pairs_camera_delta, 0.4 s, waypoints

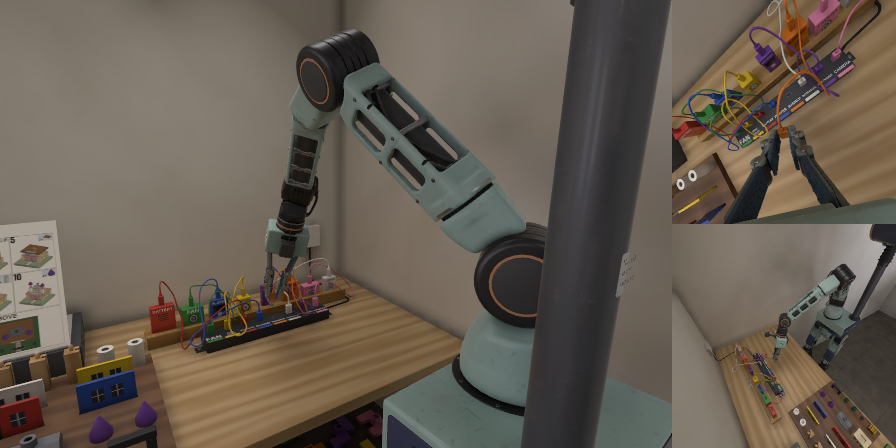R -155 166 968, -26 87 41, 95 17 25, 16. Camera 518, 0 -98 -22

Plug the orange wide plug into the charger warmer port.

position x=+5 y=+7 z=+41 rotation rx=+15.9 ry=-7.8 rz=-1.9 grip=-16
